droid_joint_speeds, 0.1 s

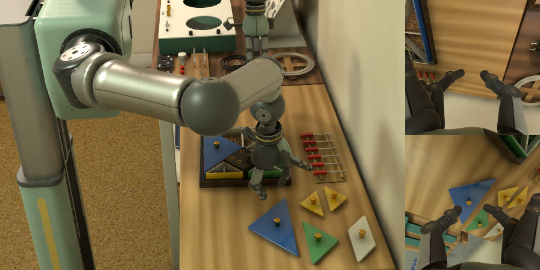R joints 106 49 -114 122 -69 0 124, 459 -213 108, 7 6 -100, 79 61 9, 40, tips 0 -30 145, 23 103 129, 0 28 147, -23 103 129. L joints 113 66 -115 109 -77 14 41, 475 348 154, -1 -16 -99, 3 99 -16, 29, tips 0 24 145, 23 -103 129, 0 -23 146, -23 -97 134. Torso joints 773. Camera 306 -1386 1036, 0 84 -55, 100 -3 -4

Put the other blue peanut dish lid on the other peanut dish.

[-0.23, 0.15, -0.09, -0.14, 0.16, -0.28, 0.06, 0.68, 0.000, 0.000, 0.000, 0.000, 0.000, 0.000, 0.000, 0.000, 0.000, 0.000, 0.000, 0.000, 0.00, 0.00, 0.00, 0.00, 0.00, 0.00, 0.00, 0.77, 0.000, 0.000, 0.000, 0.000, 0.000, 0.000, 0.000, 0.000, 0.000, 0.000, 0.000, 0.000, 0.000]
